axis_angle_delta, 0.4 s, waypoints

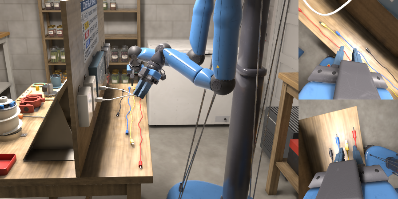R 419 -339 54, 0 -45 -89, -100 -1 0, 29. L 396 96 138, 49 36 -79, 58 -82 -1, 29. Base. Camera 385 1402 601, -2 -94 -35, -100 2 1

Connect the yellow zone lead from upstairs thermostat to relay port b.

right position: 0.3 -0.9 -0.1; rotation: -0.17 0.33 -0.93 2.0
left position: -0.1 -0.3 -0.3; rotation: -0.66 0.01 0.75 0.9
base: 0.0 0.0 0.0
